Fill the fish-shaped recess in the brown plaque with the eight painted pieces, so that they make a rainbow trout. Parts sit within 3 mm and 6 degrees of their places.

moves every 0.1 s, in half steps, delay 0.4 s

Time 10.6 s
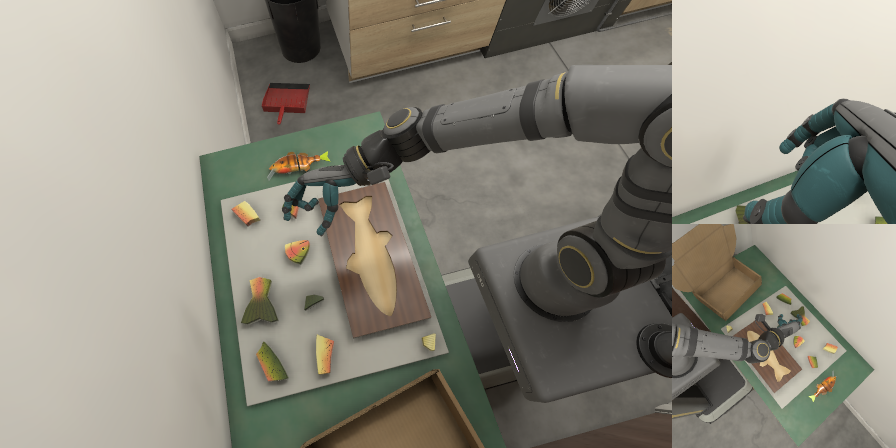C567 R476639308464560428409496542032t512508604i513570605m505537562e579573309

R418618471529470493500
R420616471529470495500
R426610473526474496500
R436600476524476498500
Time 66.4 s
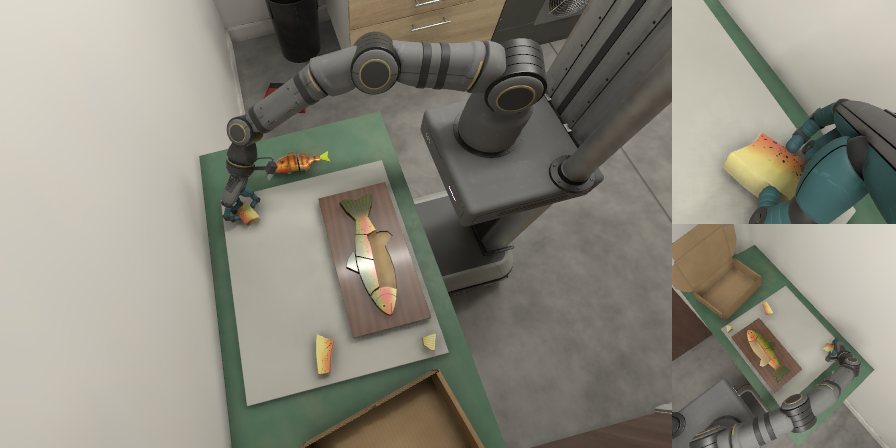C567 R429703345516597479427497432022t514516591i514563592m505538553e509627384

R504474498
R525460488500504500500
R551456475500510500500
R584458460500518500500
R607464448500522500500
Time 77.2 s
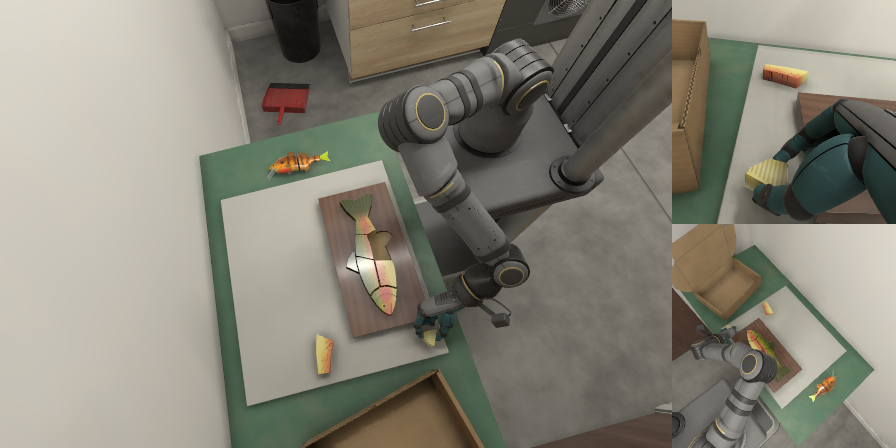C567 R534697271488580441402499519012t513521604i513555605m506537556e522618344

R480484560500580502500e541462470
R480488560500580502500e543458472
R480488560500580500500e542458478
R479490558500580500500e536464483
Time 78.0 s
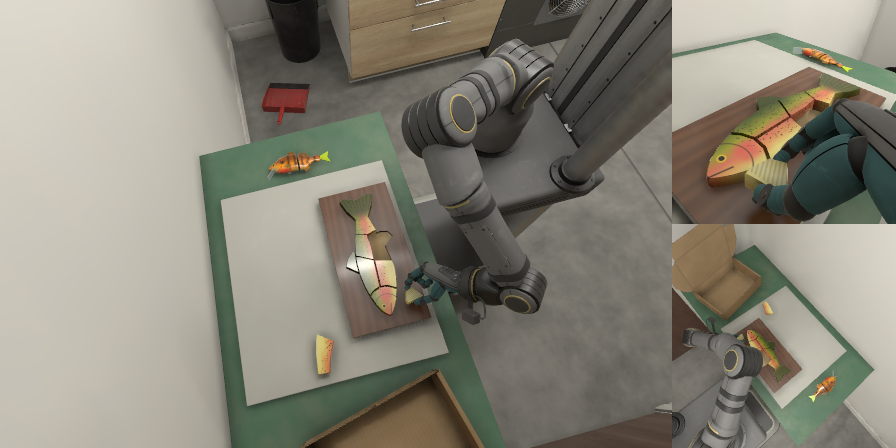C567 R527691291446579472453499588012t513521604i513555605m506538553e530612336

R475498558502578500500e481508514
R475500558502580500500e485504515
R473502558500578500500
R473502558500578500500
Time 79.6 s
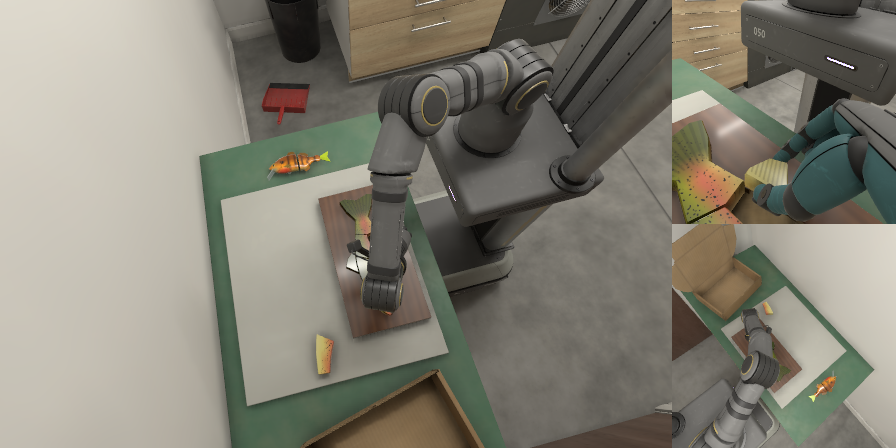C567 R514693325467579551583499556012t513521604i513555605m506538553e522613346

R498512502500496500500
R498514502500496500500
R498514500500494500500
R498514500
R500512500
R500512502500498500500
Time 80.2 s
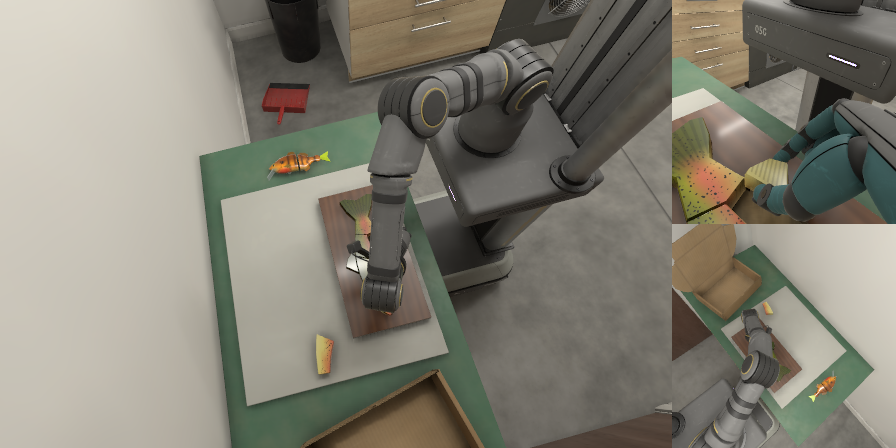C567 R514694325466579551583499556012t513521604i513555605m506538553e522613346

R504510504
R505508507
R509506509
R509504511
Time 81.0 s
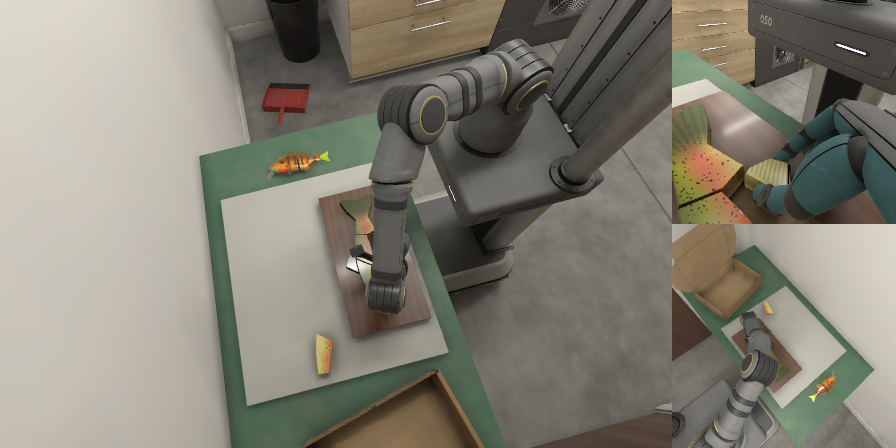C567 R514699325465579550581499559012t513521604i513555605m506538553e522615345

hold
hold
R500500502t500513497i502489497
Rt500506499i501495499
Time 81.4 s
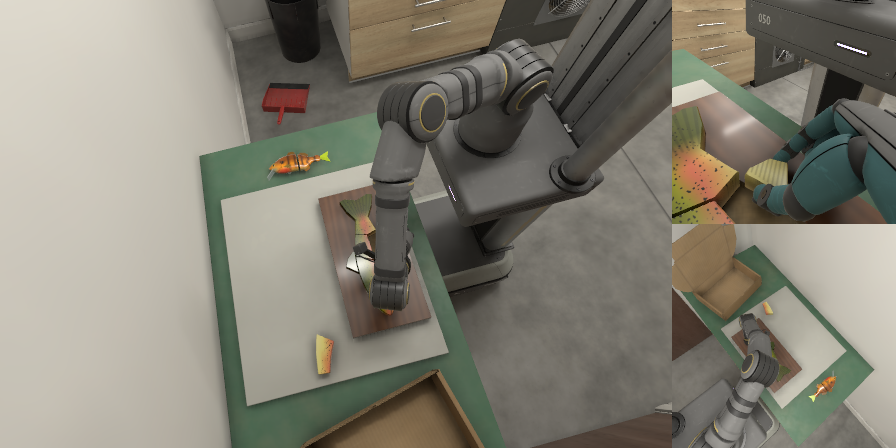C567 R516699326465579550581499559012t513521604i513555605m506538553e522615345

R498502502t501500500i500501500
Rt500499500
Rt500499500i500502500
R500500502t500498500i500503500
R500496502t500497499i500504500
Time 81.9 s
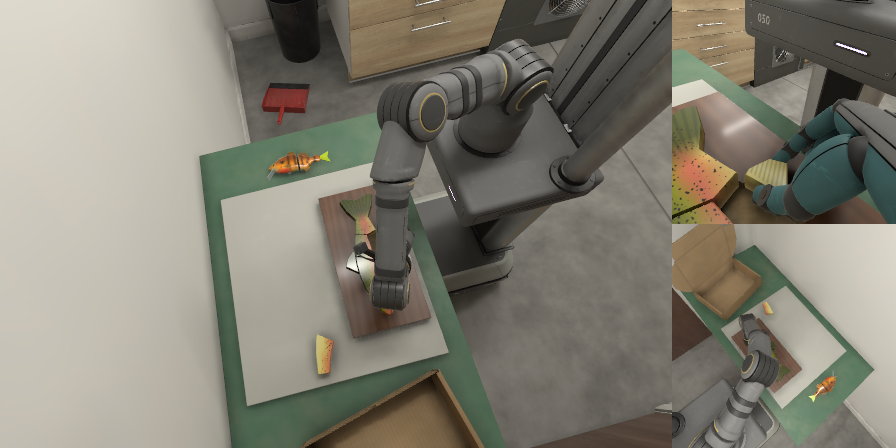C567 R516699326465579550581499559013t513521604i513554605m506538553e522615345

R498480500498496500500t500492500i499513501m500499504
R495464493498490500500t500490500i500516501m500498506
R486462479494474495500t500493500i500511500m500498506
R477470464493456493500t500496500m500500505
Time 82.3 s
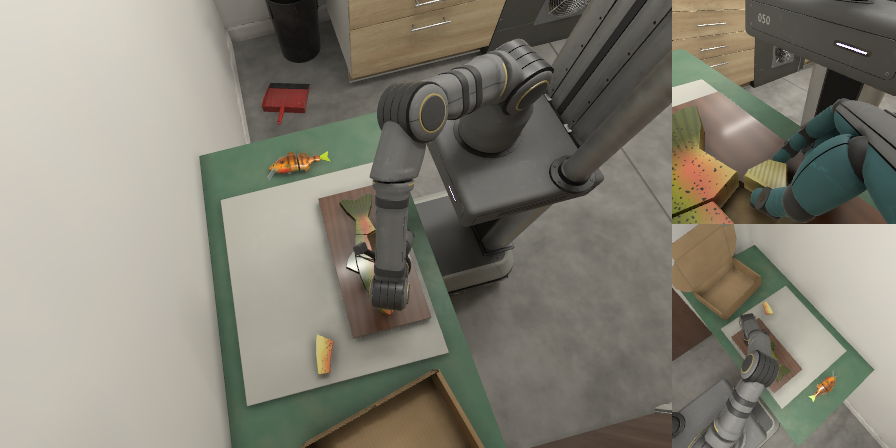C567 R516699326465579550581499559016t513518605i513555605m506538553e522615345

R468478451491440489500m500501504
R463484442491430487500
R461486438491426485500
R460490438493424485500m500500501
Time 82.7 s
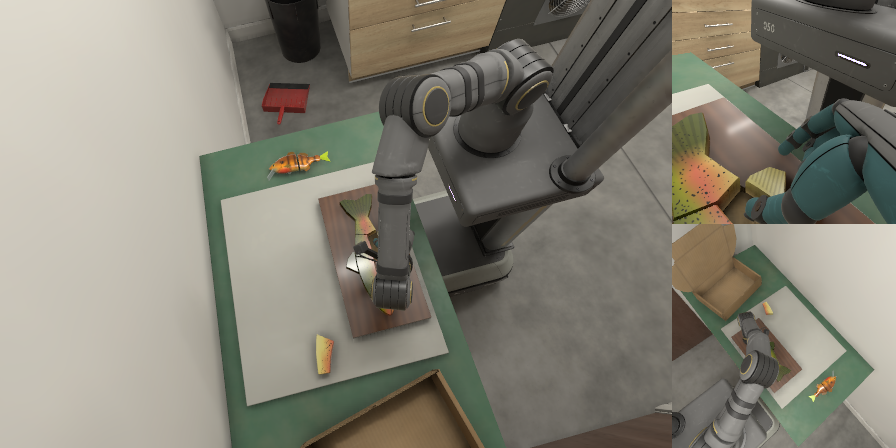C567 R515695325462580547577499563031t513509605i513570606m506536558e523612346

R460490438493424483500
R458492438495424484500
R458492438497424484500
R458494436499424484500
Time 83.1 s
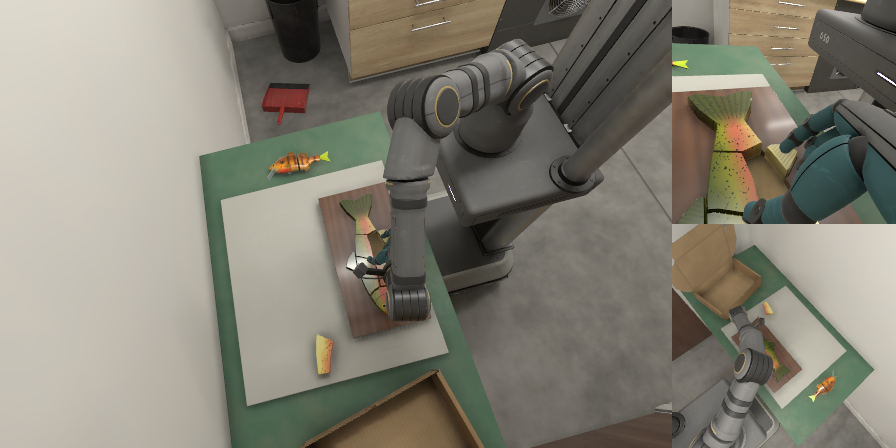C567 R509692315455585526548498588033t513508605i513571605m506537562e526610343

R458494436501426484500
R456496436503426484500
R456496436505424484500
R456498436507424485500
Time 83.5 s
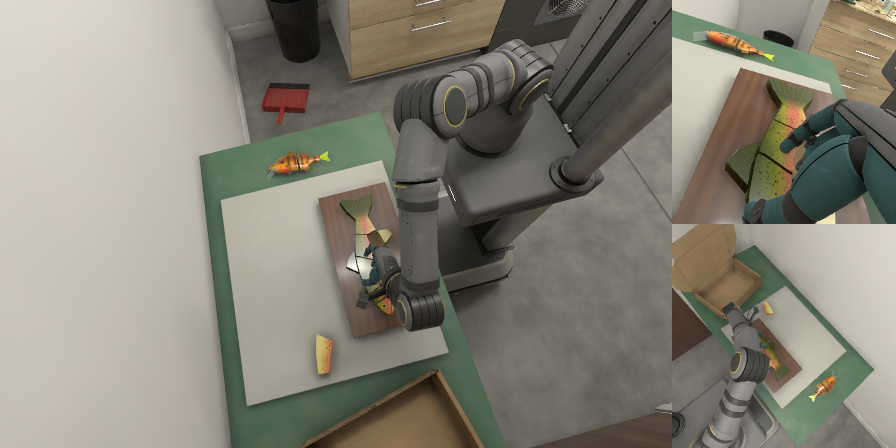C567 R502691303457590504505498600033t513508605i513571605m506537562e527609341

R456498436509424485500
R454498435509424487500
R454500434511424487500
R456502434511426489500
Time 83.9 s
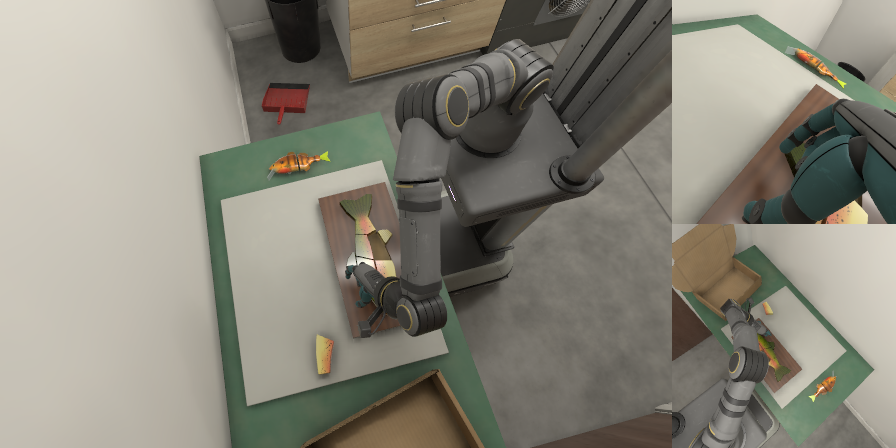C567 R495691291468594489461497592033t513508605i513571605m506537562e528609341

R456504432513426491500
R458504434513428493500
R461506440512432495500
R467508449510442497500
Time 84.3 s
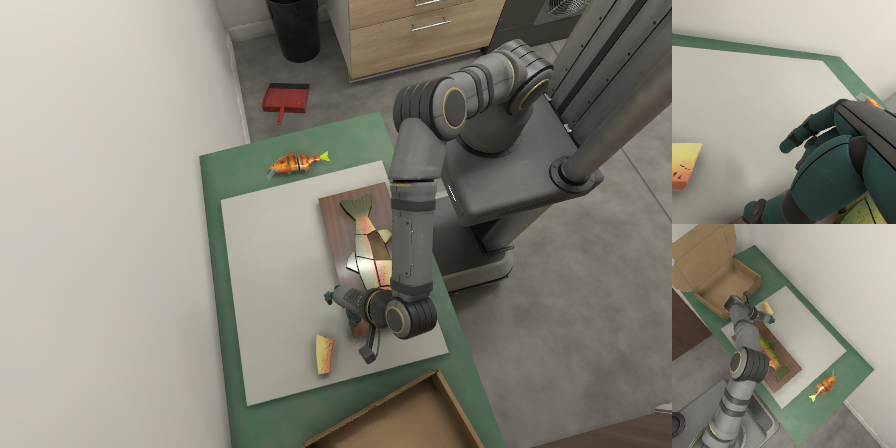C567 R489690281481597484428497570033t513508605i513571605m506537562e527610341

R474512459508456499500
R480514472504468500500
R489510485502482500500
R494504495
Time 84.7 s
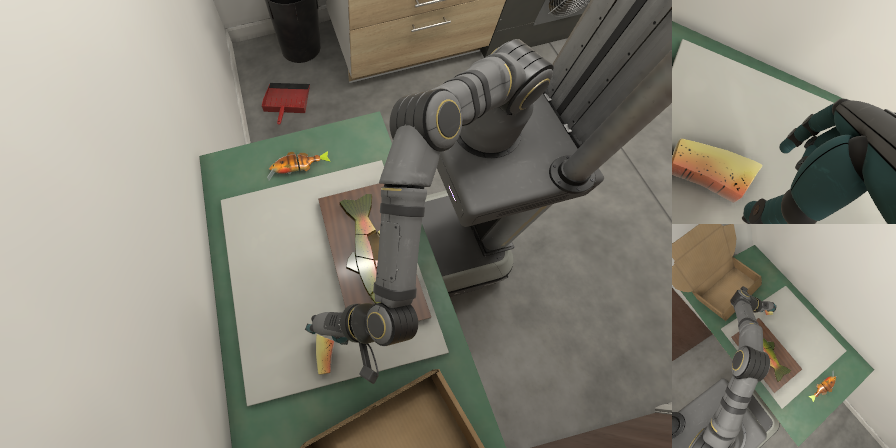C567 R482691268494599488404497528033t513508605i513571605m506537562e526615339

hold
hold
hold
hold
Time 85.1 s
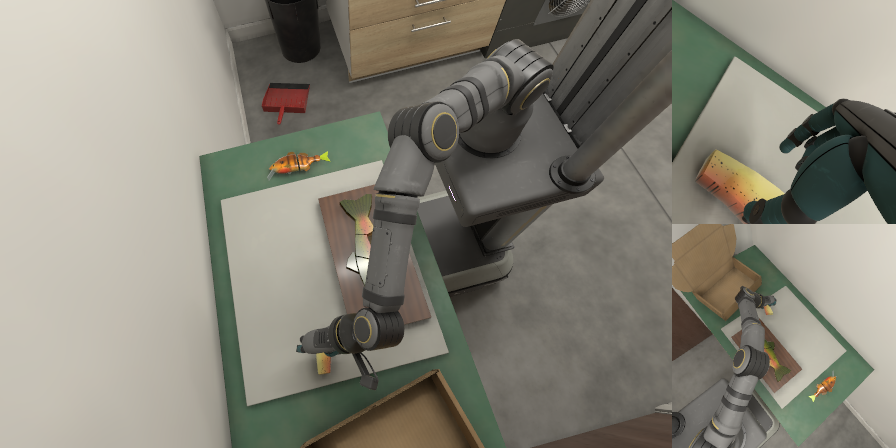C567 R478694262497600492400497505033t513508605i513571605m506537562e526619338

Ri500501501
Rt500496501i500505501
Rt500489500i500512500
Rt500484499i500515499
Rt500485498i500513498
hold
Rt500496499
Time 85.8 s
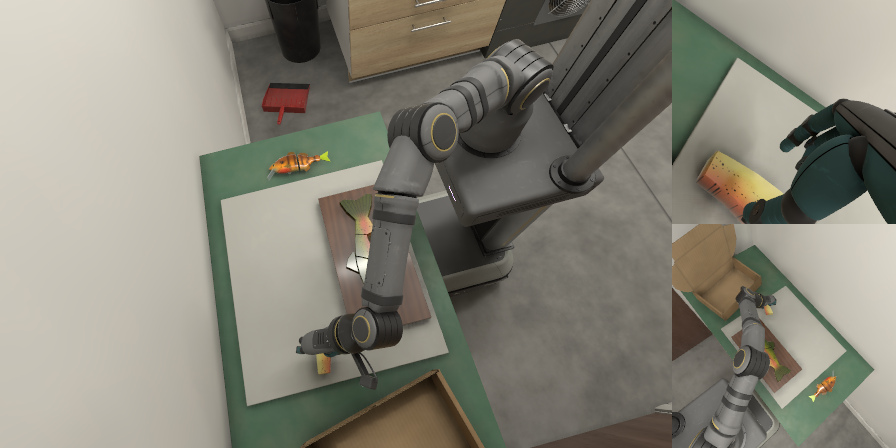C567 R478694262497600491400497505036t513506605i513574606m506537562e526619338

hold
hold
R502506502t500505501i500495501
R504514500t500509500i500490497
R506522501t500512496i500488494
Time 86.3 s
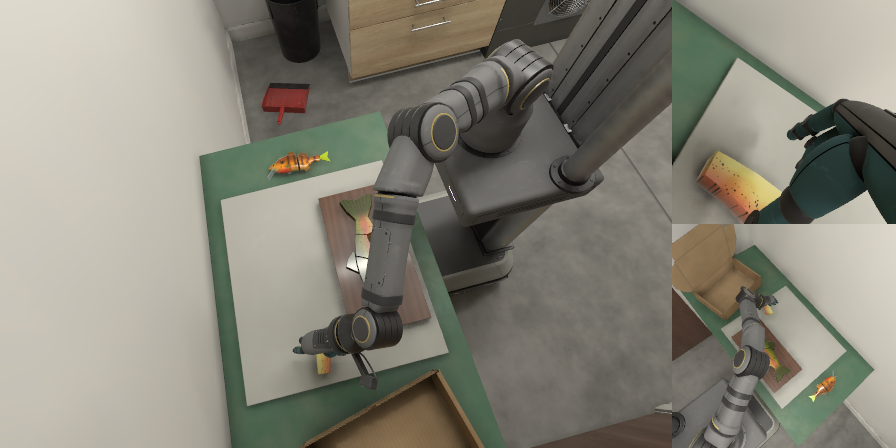C567 R478694262497600491400497505060t513490603i513588604m506537562e526619338

R508526501t500513488i500490489
R506528501t500512487i500491488
R504530500t500507494i500499499
R500528502t500503500i501495498m500500499
R500526502t500502498i500498497m499500500
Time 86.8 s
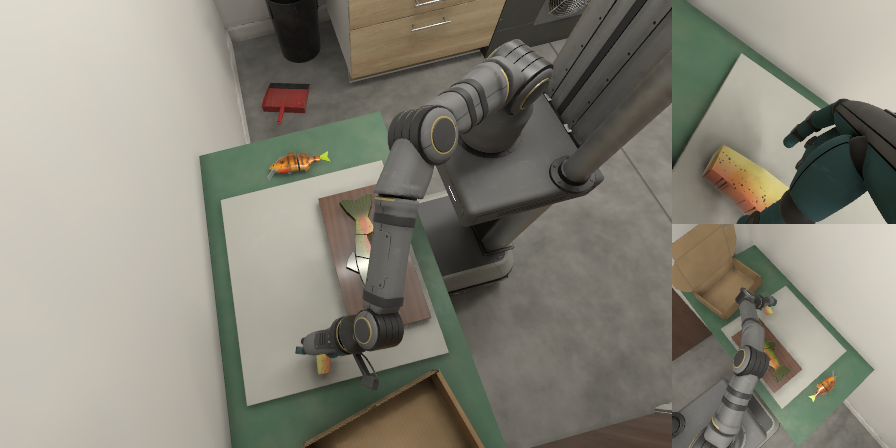C567 R479696262497600491400497505043t513500602i513576601m506537562e526620338

R500516502t500502498i500497498
Rt500505498i500497500m500500498
Rt500500498i500500499m500500501
Rt500499500i500500499m500500501
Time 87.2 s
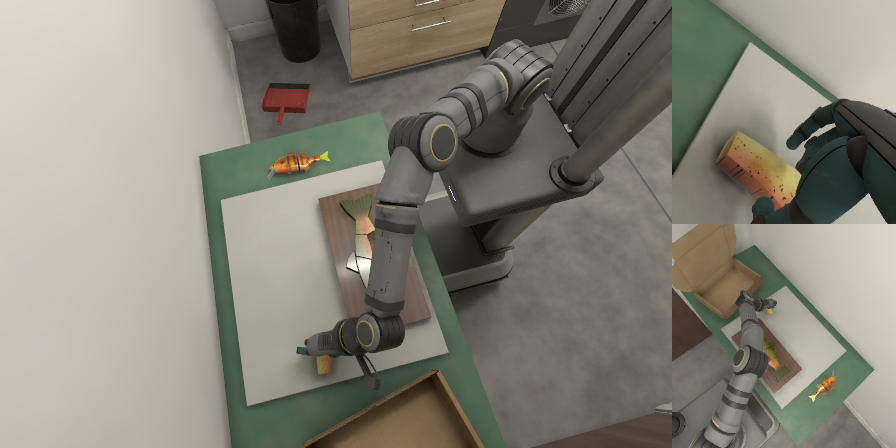C567 R479702262497600492400497505031t513509594i513570595m506537562e526623336

Rt500502500i501496497m500500499
Rt500502499i500496499m500500501
Rt501509499i501491500
R500500502t501510499i500495500m500500501
Ri500495500
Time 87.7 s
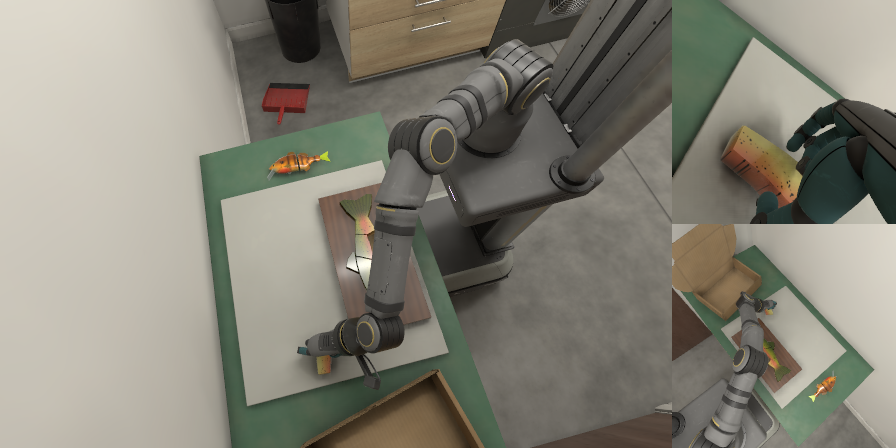C567 R479703262497600491400497505028t513512591i513567592m505537562e526624336

Rt500501500i500499499
Rt500497499i501496498m500500499
Rt500500499i501493498m500500497
Rt500502499i501493498
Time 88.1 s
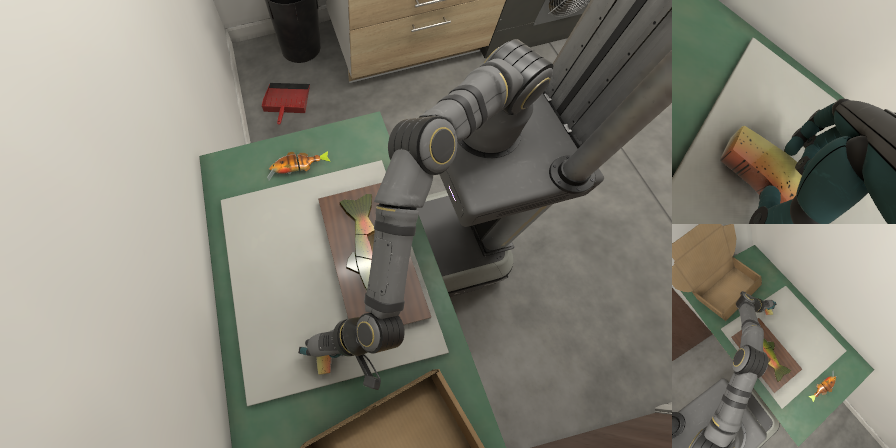C567 R479703261497600491400497505018t514518591i514560592m505536563e526624336

Rt500505499i501493499m500500497
Rt500506498m500500497
R500498502i501492498
R500488502m500500497
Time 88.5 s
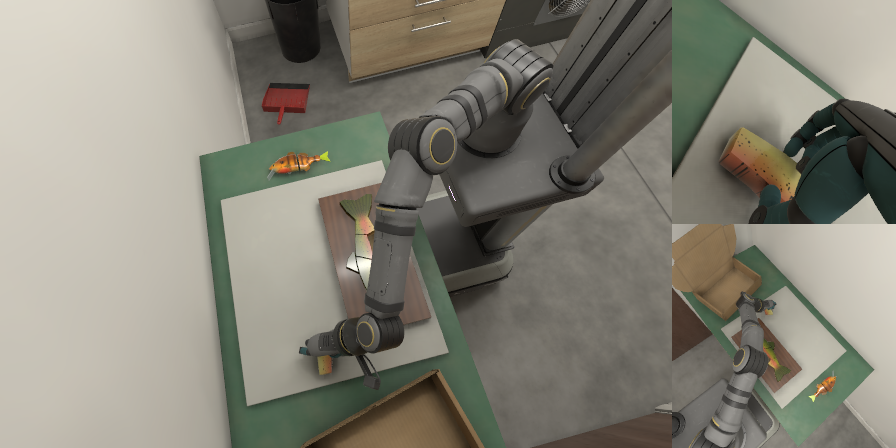C567 R479703262497600491400497505018t514517591i514558591m505537561e526625336

R502474504500504500500
R507464515500518500500
R514460527500536500500m500500498
R522464542500556500500
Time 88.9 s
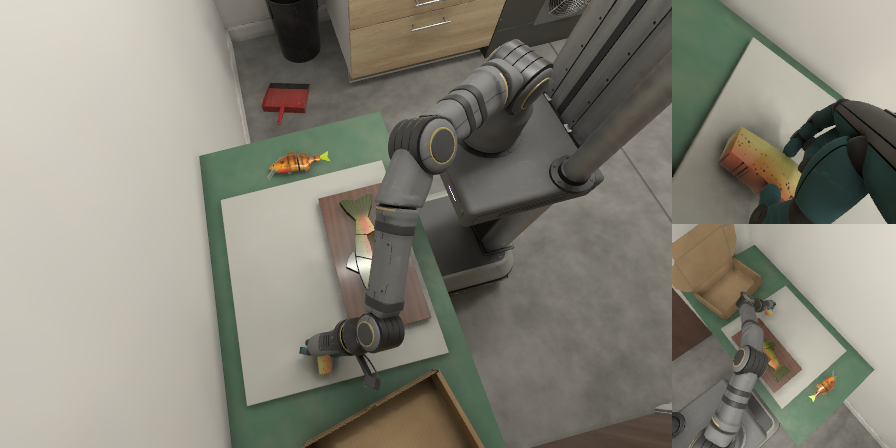C567 R479703262497600491400497505018t514517591i514559592m505537557e526624336

R528468549500568500500
R531474555500576500500m500501498
R531480557500580498500
R531484557500580498500
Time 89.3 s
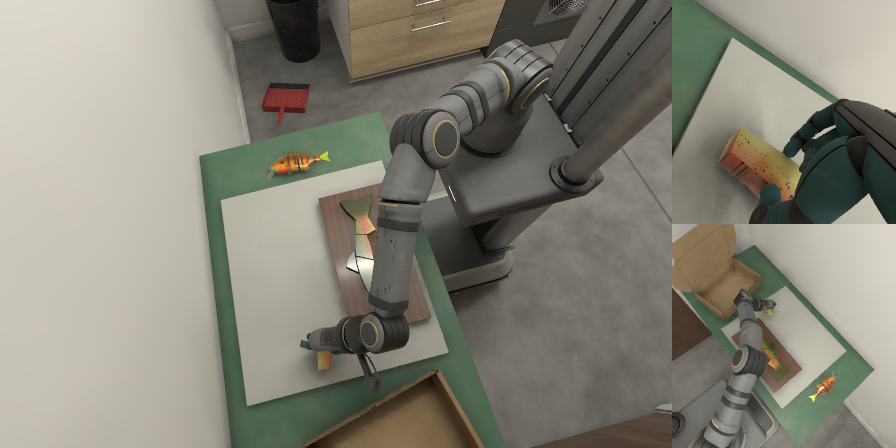C567 R481698264496600492402497517018t514518591i514559592m505537555e527621336

R533486557500582498500
R533488557502580500500
R533490559502582500500
R531492559502582498500
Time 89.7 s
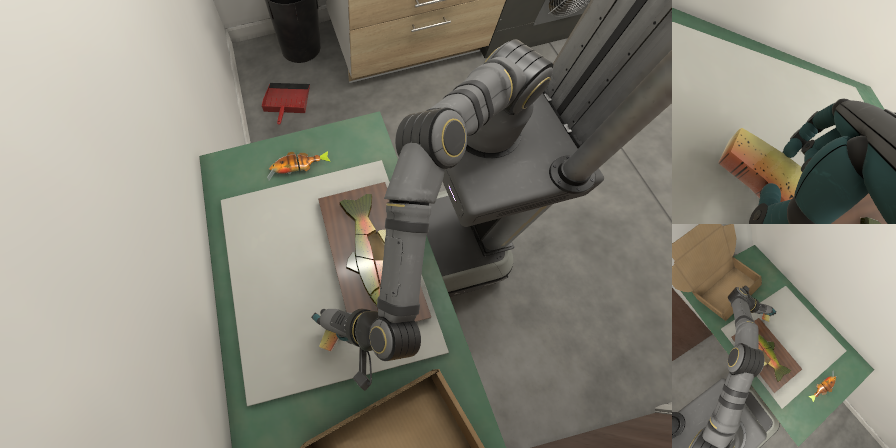C567 R486694273493600494419498558018t514518591i514559592m505538553e529619335

R531492559502582498500
R531492557502582498500
R533494557502580500500
R531496557500580500500
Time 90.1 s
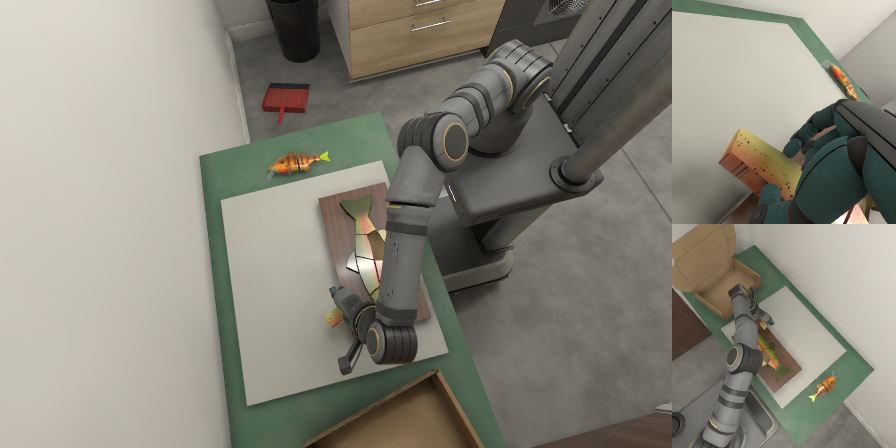C567 R491692283491600498454498589018t514518591i514559592m505538553e529620334

R531498559500580498500
R531498559500582498500e463496549
R531498559500582498500
R531500559500582498500
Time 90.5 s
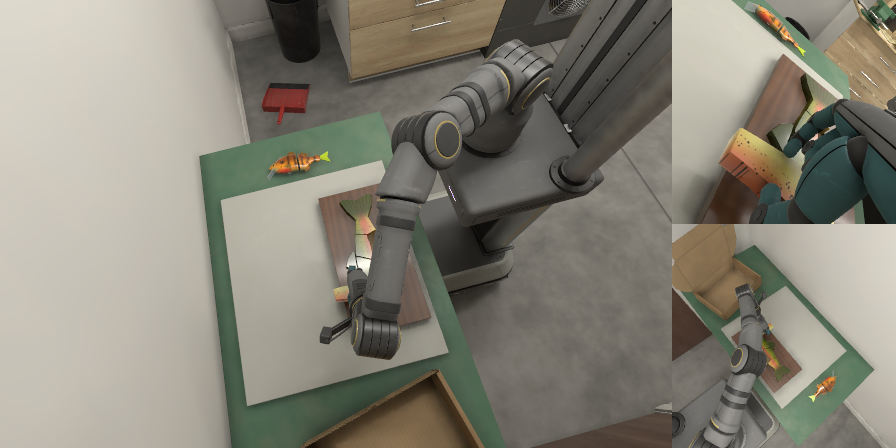C567 R497691293491600503501498600018t514518591i514559592m505538553e527621336

R529500559500582498500
R531504559500582498500
R529504557500580498500
R527508553500574498500
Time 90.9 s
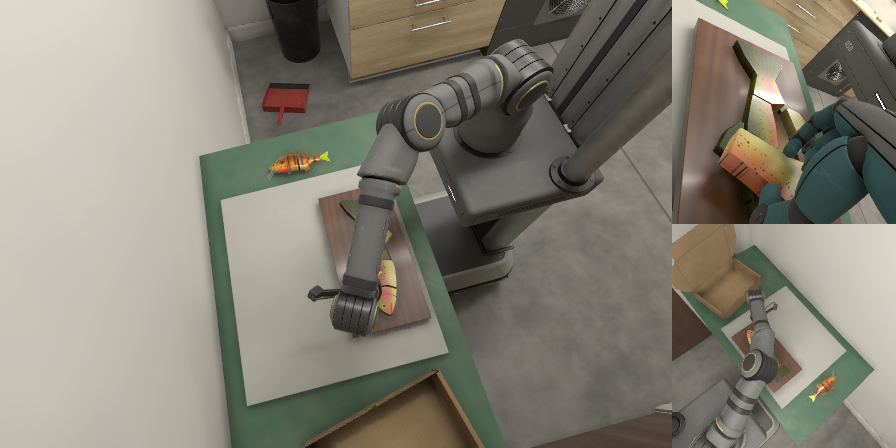C567 R502691302493600506546498589018t514518591i514559592m505538553e522620343

R524510546500564498500
R519514536500550498500e484494561
R514516525500536498500e485508549
R507512515e489514533
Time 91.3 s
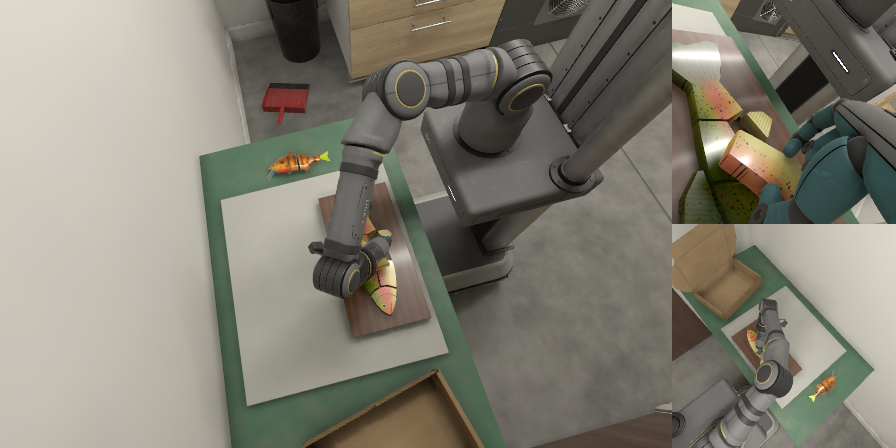C567 R507691312496600509582498558018t514518591i514559592m505538553e516616356

hold
R500500502500502500500
hold
hold
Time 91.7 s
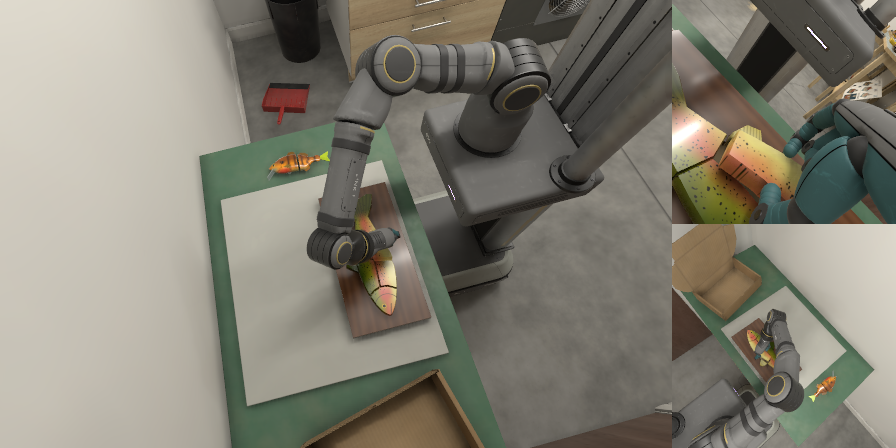C567 R511694318500600509595497532018t514518591i514559592m505538553e513614367

R500500502
R502500502504500500500
R502500502510500503500
R502500502514500503500
R502500502516502503500
R502502502
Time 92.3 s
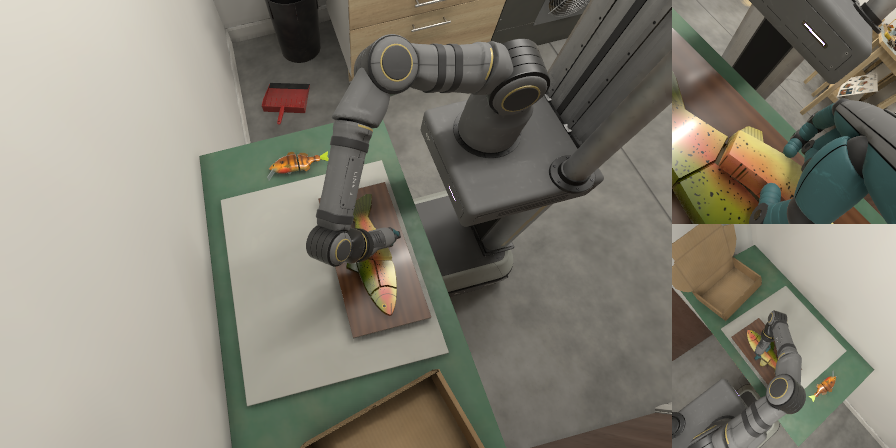C567 R511694318500600509595497530018t514518591i514559592m505538553e513615369

R502502502
R502506502502500500500
R500508502
R500508500
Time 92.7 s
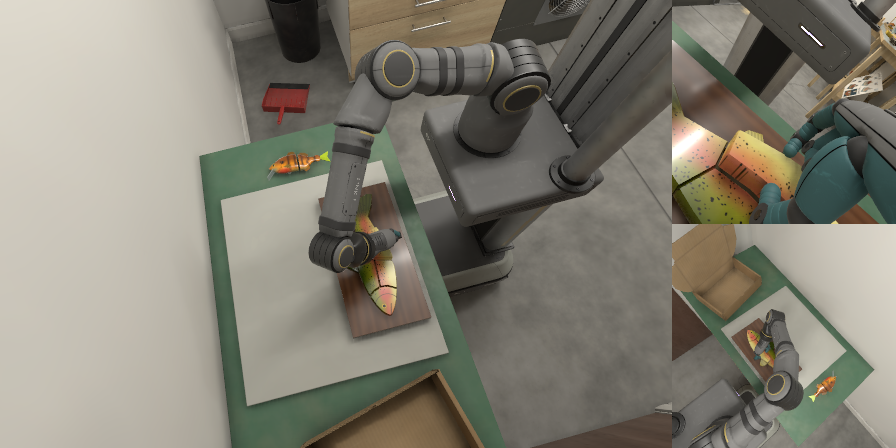C567 R511695319498599517596497529018t514518591i514559593m505538553e513615366

R498508500
R498510502
R498512502
R498512502
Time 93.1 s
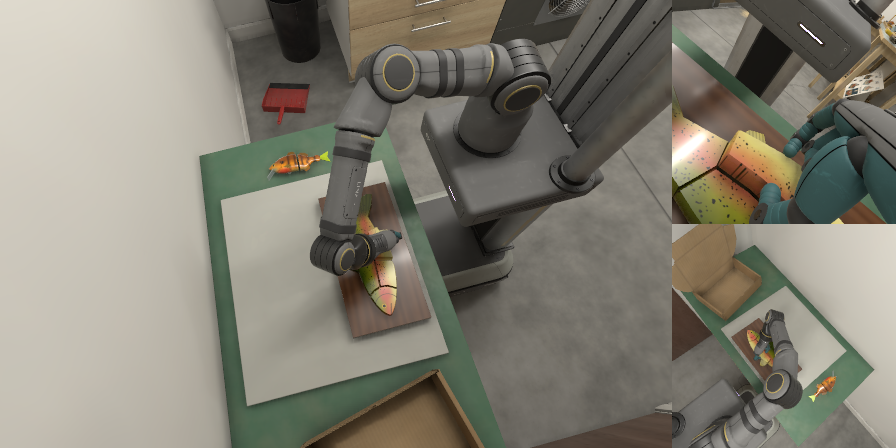C567 R511696319498598519596496529018t514518591i514559593m505538553e513616365

R498510500
R500510500
R500508500
hold
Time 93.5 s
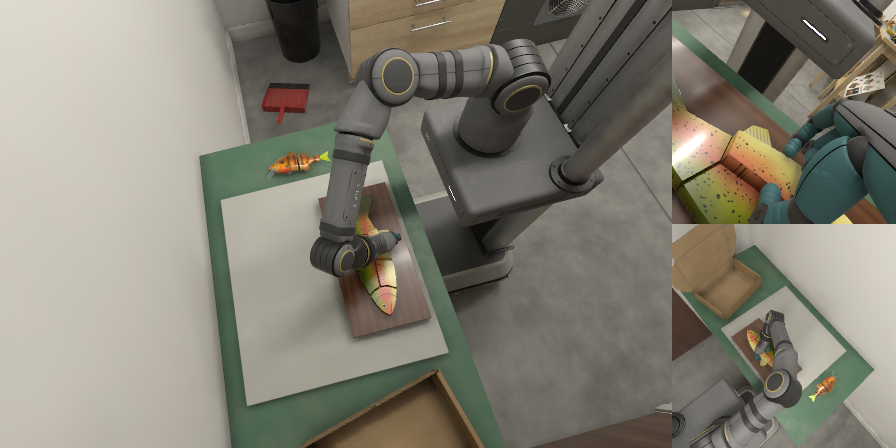C567 R511698319498598519596496529018t514518591i514559593m505538553e513617364

hold
Rt499504499i501493497
R500500502t500501500i501497499
Rt500499500i500501500
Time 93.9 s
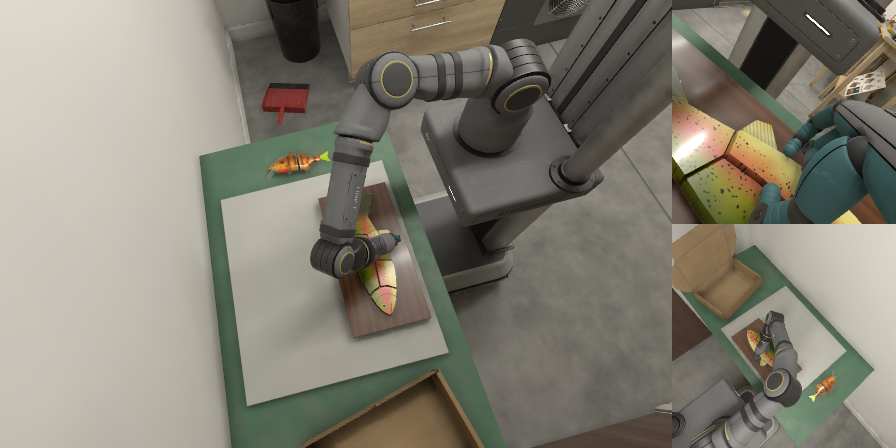C567 R511699319498598519596496529018t514518591i514559593m505538553e513618364

Rt500498500
Rt500497500i500502500
R498496502t499497500i499503500
R496478500t499494500i499507499m500500501
R492454495t499489503i499511501m500499504
R483428484t499486509i499512506m500500505
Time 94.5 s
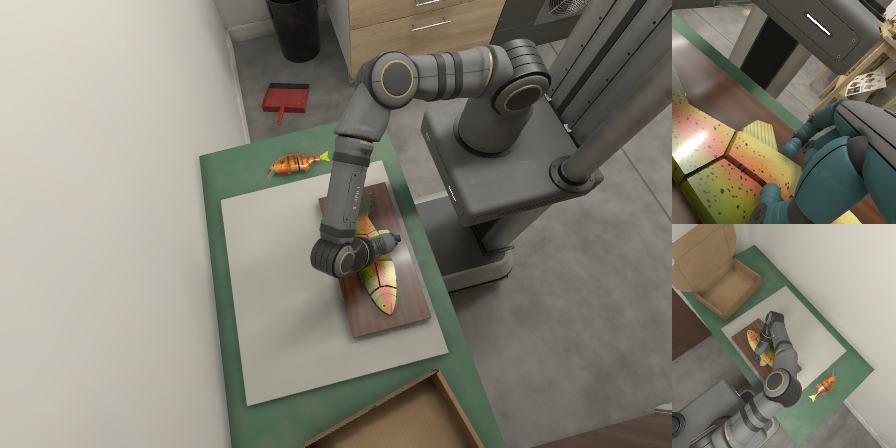C567 R511699319498598519596497529018t514518590i514560593m505538553e513618364

R472410473t499491507i500508506m500500505
R463406464i500506504m500500505
R461412464i500502502m500499504
R467428471m500499504
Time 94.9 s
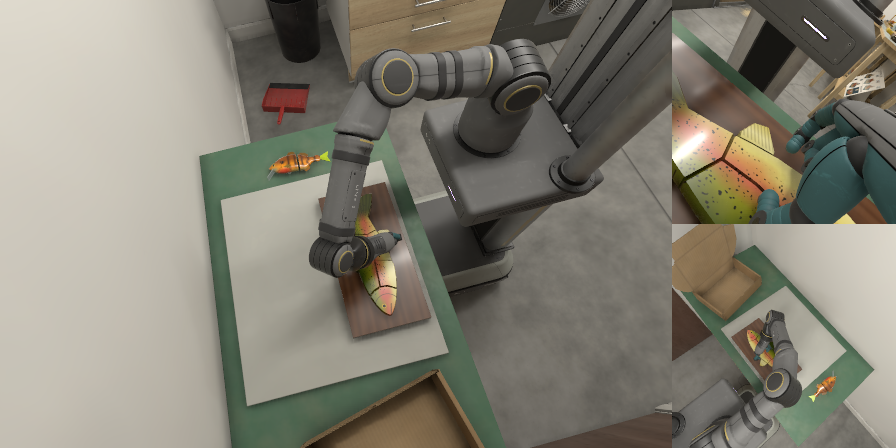C567 R511696318498598519596496529028t513512591i513566592m505537554e513617364

R476446478
R487470489
R492486495
hold
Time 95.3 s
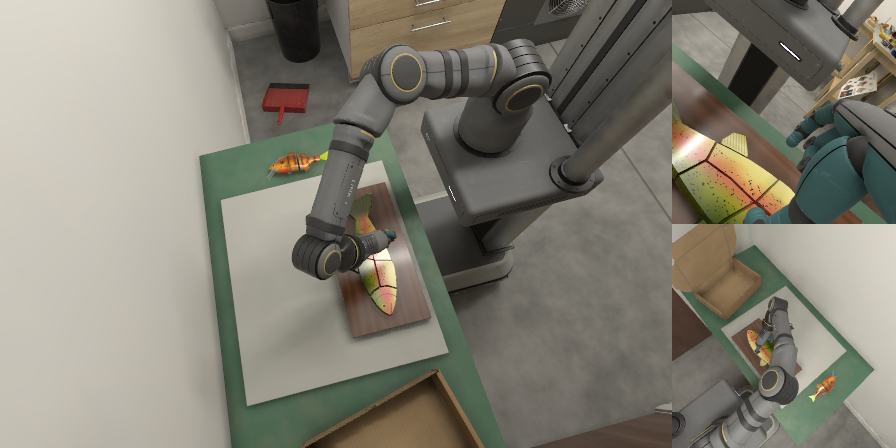C567 R505681313498598519596496529041t513503598i513576599m505537560e515613361

hold
hold
hold
hold
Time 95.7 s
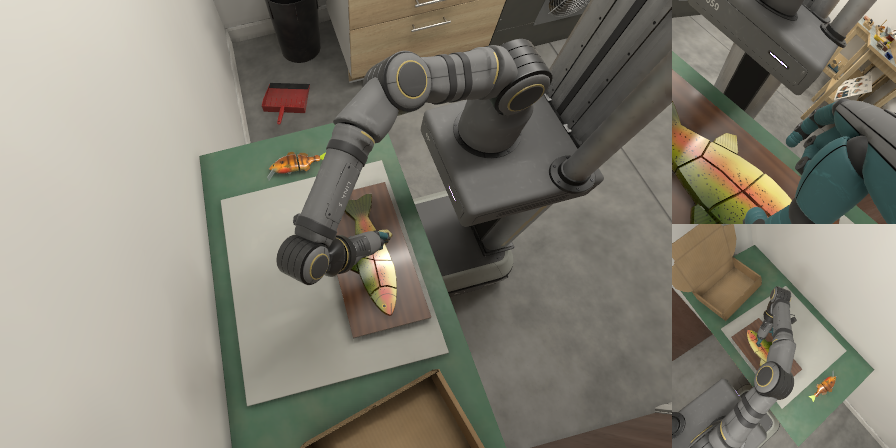C567 R502674310498598519596496529041t512503598i512576599m505536563e516613357

hold
hold
hold
hold
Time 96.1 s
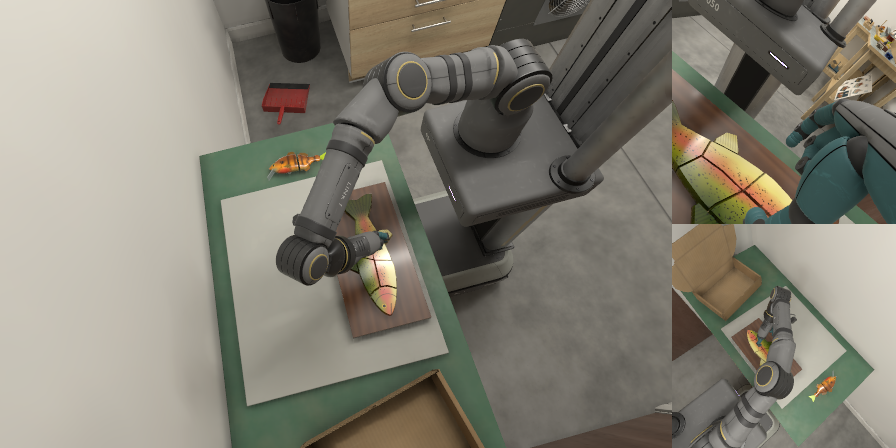C567 R502674310498598519596496529041t512503598i512576599m505536563e516614357

hold
hold
hold
hold
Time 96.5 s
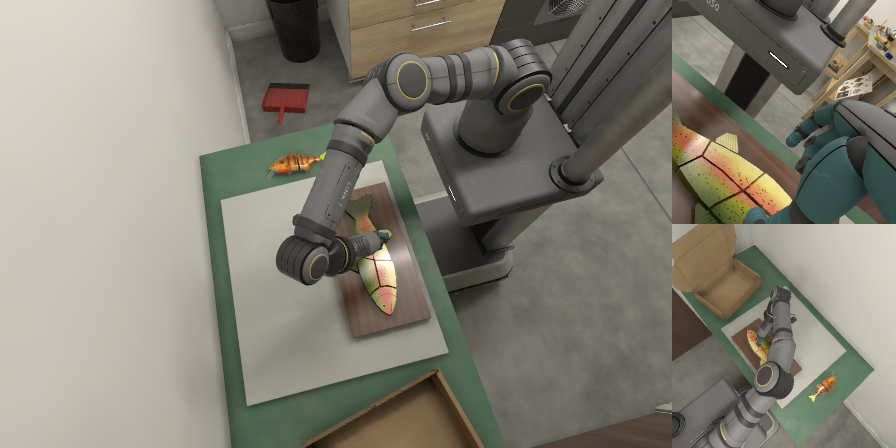C567 R502674310498598519596496529041t512503598i512576599m505536563e516614357

done
